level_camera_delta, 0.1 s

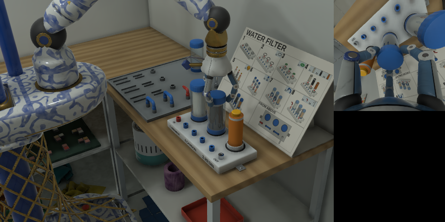R 117 625 1088, 0 100 0, 58 0 81, 53, tips 0 -33 146, 31 17 147, -30 18 146. Base. Camera 782, -3 52 85, 100 6 0

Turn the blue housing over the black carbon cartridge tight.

R500500500500554500485t500509497i485493495m514492495
